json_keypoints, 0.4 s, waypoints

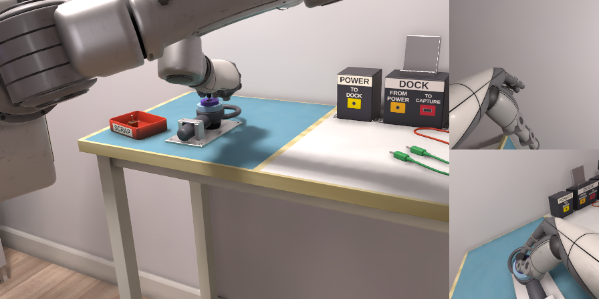R 542 70 890, 24 75 -61, 95 -30 0, 5, tips 16 35 134, 17 64 135, 7 49 68, -11 46 60. L 386 531 1107, 84 -54 4, -54 -83 17, 104, tips 9 10 133, 25 -112 135, 6 -113 135, -11 -113 131. Base. Camera -121 -846 1185, 56 75 -36, 78 -62 -7
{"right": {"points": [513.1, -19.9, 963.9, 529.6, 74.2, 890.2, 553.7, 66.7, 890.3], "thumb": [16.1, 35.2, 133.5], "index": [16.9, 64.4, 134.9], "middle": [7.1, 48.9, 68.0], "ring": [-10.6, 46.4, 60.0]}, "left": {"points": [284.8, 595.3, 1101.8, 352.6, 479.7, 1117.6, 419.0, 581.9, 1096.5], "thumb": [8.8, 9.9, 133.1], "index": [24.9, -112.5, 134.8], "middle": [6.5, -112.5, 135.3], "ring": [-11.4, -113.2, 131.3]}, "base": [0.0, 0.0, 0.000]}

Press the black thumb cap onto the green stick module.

{"right": {"points": [513.8, -19.0, 954.3, 532.8, 74.1, 880.4, 551.8, 68.1, 880.4], "thumb": [17.1, 62.2, 123.5], "index": [21.9, 38.4, 123.9], "middle": [7.0, 49.0, 68.0], "ring": [-10.6, 46.2, 60.2]}, "left": {"points": [285.2, 595.2, 1101.8, 353.0, 479.6, 1117.7, 419.4, 581.7, 1096.5]}, "base": [0.0, -0.1, 0.000]}
